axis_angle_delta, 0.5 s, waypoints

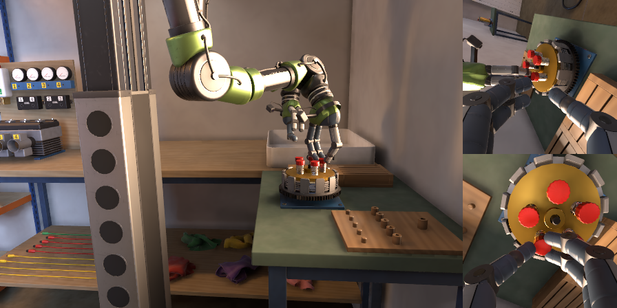R 424 29 969, 0 1 -100, -61 79 0, 9, tips 0 -13 145, 12 14 146, -12 13 146. L 361 174 1016, 9 -87 -48, -20 46 -87, 20, tips 0 19 146, 12 -18 146, -12 -18 147. Base. Camera 296 -872 1167, -13 97 -20, 99 12 -3

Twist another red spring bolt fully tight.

right position: 0.1 0.0 0.7; rotation: -0.06 0.00 -1.00 10.0; gripper: 0.0; thumb: 0.0 1.9 -1.0; index: 0.0 -1.5 -0.7; middle: 0.0 -1.4 -0.6
left position: 0.0 0.0 0.0; gripper: 2.0; thumb: 0.0 0.0 0.0; index: 0.0 0.0 0.0; middle: 0.0 0.0 0.0
base: 0.0 0.0 0.0
